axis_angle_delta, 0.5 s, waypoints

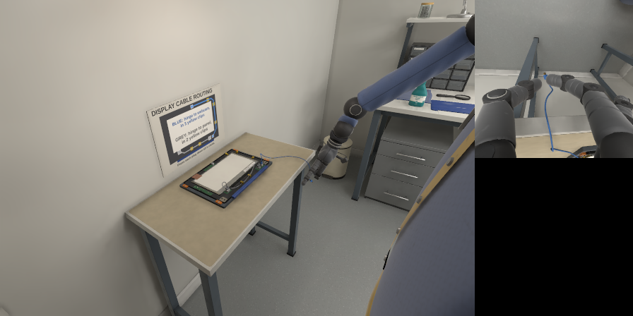R 592 -591 763, 29 16 -94, -18 98 11, 71, tips 0 -34 177, 15 -4 167, -15 122 159. Base. Camera 164 330 1468, 61 -59 -52, -72 -70 -5

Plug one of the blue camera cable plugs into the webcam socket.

position: 0.2 -0.4 -0.7; rotation: 0.68 -0.64 0.35 1.4; gripper: 7.6; thumb: 0.0 -0.6 0.0; index: 0.0 0.0 0.0; middle: 0.0 0.0 0.0
base: 0.0 0.0 0.0
